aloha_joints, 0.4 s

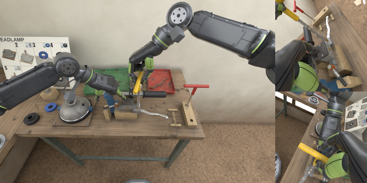R joints 99 29 -86 88 125 -71 -22, 435 -10 1048, -25 0 -97, 10 100 -2, 1, tips 15 42 121, 24 63 125, 3 53 121, -10 40 66, -22 39 59. L joints 69 49 -66 109 91 -65 -34, 453 117 929, 15 1 -99, -8 100 -1, 72, tips 15 13 123, 15 -105 124, 7 -43 75, -10 -40 66, -22 -39 59. Torso joints 385. Base. Head 0 47. Camera 103 1 1353, 68 0 -73, 0 -100 0
[1.200, 0.859, -1.152, 1.905, 1.594, -1.136, -0.591, 0.75, 0.015, 0.013, 0.123, 0.015, -0.105, 0.124, 0.007, -0.043, 0.075, -0.010, -0.040, 0.066, -0.022, -0.039, 0.059, 1.731, 0.510, -1.502, 1.540, 2.175, -1.236, -0.388, 0.01, 0.015, 0.042, 0.121, 0.024, 0.063, 0.125, 0.003, 0.053, 0.121, -0.010, 0.040, 0.066, -0.022, 0.039, 0.059, 0.385, 0.000, 0.000, 0.000, 0.001, 0.822]

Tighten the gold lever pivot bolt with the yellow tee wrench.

[1.200, 0.859, -1.152, 1.906, 1.594, -1.136, -0.591, 0.75, 0.015, 0.012, 0.123, 0.016, -0.105, 0.124, 0.007, -0.043, 0.075, -0.010, -0.040, 0.066, -0.021, -0.039, 0.059, 1.733, 0.510, -1.501, 1.550, 2.174, -1.233, -0.378, 0.00, 0.018, 0.052, 0.117, 0.022, 0.054, 0.122, 0.003, 0.051, 0.120, -0.010, 0.040, 0.066, -0.021, 0.039, 0.059, 0.385, 0.000, 0.000, 0.000, 0.001, 0.822]
